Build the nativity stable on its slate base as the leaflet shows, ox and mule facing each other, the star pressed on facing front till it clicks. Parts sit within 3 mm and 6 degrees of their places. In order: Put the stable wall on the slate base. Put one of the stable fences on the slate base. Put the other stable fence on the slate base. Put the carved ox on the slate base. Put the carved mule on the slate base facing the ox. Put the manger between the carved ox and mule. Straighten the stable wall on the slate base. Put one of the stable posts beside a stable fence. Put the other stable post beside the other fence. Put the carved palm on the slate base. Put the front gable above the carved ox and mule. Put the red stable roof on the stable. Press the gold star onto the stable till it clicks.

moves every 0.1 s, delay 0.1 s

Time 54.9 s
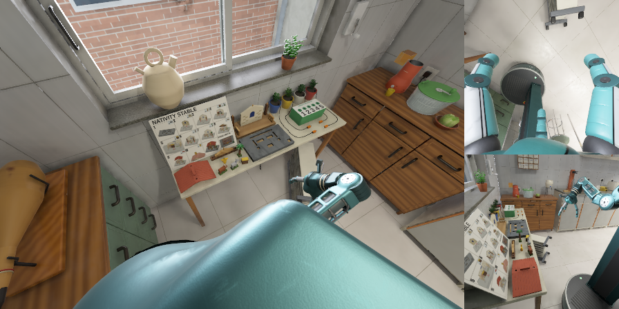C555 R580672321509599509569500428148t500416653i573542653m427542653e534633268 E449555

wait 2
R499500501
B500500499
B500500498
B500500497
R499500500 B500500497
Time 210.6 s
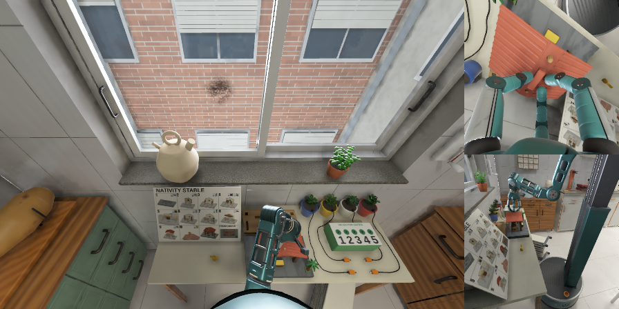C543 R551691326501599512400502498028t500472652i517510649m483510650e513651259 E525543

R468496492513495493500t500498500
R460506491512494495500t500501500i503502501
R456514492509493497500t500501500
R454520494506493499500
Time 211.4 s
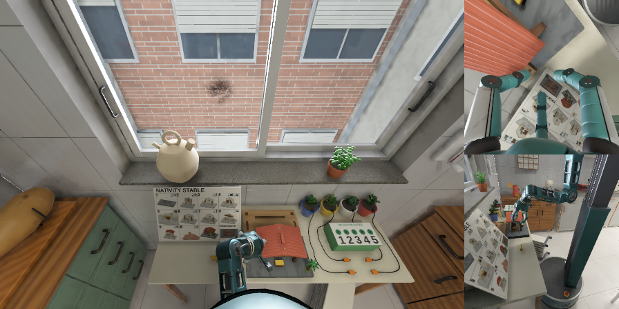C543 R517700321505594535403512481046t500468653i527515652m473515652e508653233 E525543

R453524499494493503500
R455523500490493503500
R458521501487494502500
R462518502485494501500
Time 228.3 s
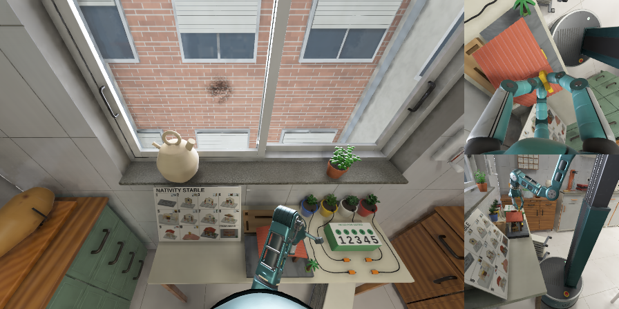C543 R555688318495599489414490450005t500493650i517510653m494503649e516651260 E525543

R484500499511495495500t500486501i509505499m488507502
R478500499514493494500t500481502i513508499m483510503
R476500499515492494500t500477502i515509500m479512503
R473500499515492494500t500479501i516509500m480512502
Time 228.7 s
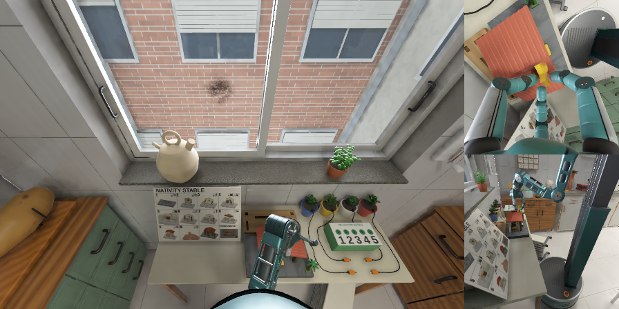C543 R549688318502600503418503443026t500480651i524514652m485509650e510653249 E525543

R470501499514491495500t500482501i513508501m483510502
R463501500510488496500i508504500
R457502501505486498500t500494500i502501500m494504500
R458502501500486500500
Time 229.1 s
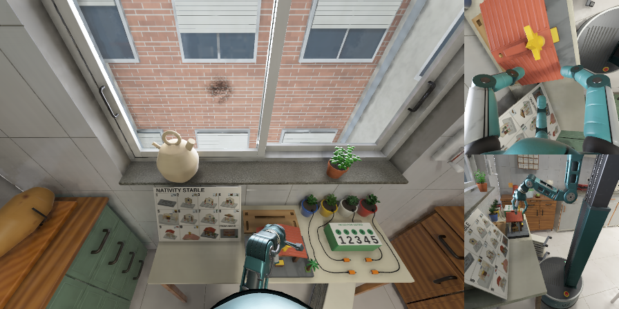C543 R536688319508597522427521435071t500457652i540523653m464521653e505653232 E525543

R462502501495487502500t500499500
R470501502493490503500
R478501503493492503500
R485501502494494503500
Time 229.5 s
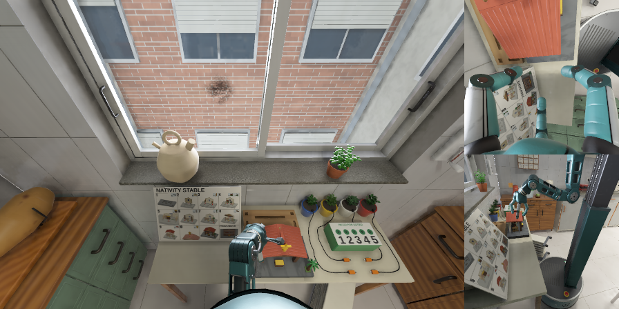C543 R520688319503598519440517422074t500455652i540523652m461522652e507653231 E525543

R490500500496496502500
R494500500498498501500
hold
R499500500
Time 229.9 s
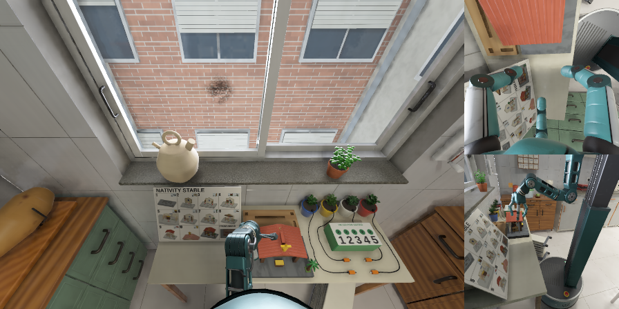C543 R515689319500599513445511417074t500455652i540523652m461523652e507653234 E525543

hold
hold
hold
hold
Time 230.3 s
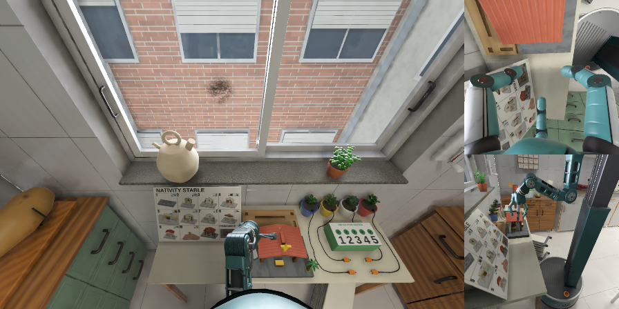C543 R515689319500599513445511417074t500455652i540523652m461523652e507653234 E525543

hold
hold
hold
hold
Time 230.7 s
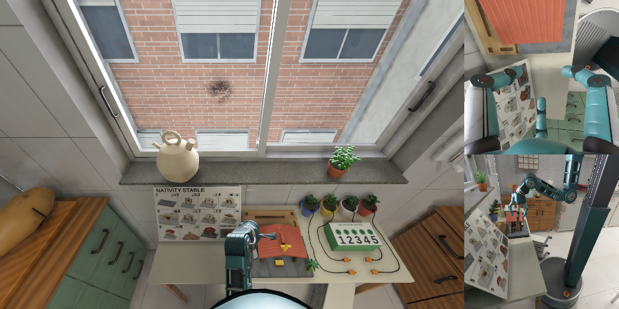C543 R515689319500599513445511417074t500455652i540523652m461523652e507653234 E525543

done
